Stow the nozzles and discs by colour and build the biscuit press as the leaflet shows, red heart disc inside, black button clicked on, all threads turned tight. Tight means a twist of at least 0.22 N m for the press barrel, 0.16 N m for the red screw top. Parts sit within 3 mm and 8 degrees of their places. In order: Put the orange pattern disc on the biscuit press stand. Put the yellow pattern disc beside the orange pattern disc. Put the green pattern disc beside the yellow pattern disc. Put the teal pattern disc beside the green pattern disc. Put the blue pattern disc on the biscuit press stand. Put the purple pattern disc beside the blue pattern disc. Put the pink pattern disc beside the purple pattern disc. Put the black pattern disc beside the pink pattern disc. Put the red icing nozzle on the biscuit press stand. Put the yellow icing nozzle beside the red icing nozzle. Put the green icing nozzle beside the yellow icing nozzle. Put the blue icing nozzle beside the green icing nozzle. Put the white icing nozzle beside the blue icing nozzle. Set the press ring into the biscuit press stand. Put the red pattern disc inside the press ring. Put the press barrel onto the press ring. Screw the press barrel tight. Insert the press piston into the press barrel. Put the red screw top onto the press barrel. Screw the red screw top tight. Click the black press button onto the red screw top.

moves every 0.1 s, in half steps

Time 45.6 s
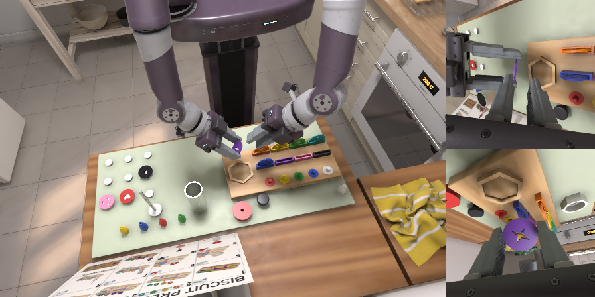C558 R501662349567574493510501599045e461554378 L510652348437577507577564490022e548549382

hold
hold
L500498503
hold
hold
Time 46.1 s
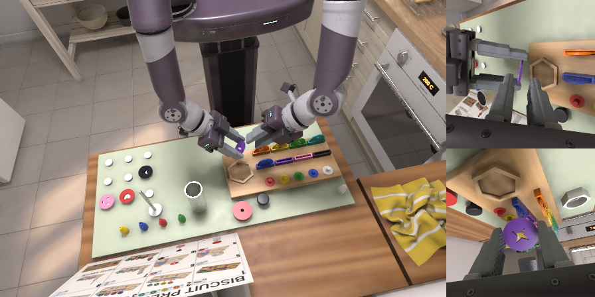C558 R502662349568573492512500599045e461554378 L510652348436576507576565492022e549550382

hold
L500498503
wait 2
L492510503500498500500
L480520504
L474528506503498500500
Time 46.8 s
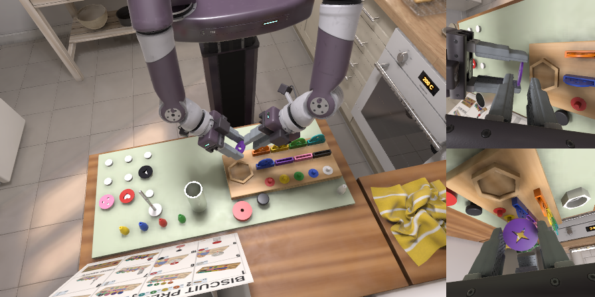C558 R502662349567573492512500599045e461554378 L508654348436576507576565493022e547552382

R500498503 L472532505
L476528503
L480520504500498500478
L489510504
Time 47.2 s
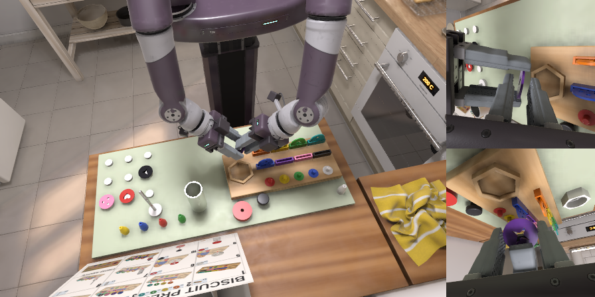C558 R502662349568573492512500599045e461554378 L503660349436576508576564495011e543557380

L497502503
hold
R503498503498500499513
hold
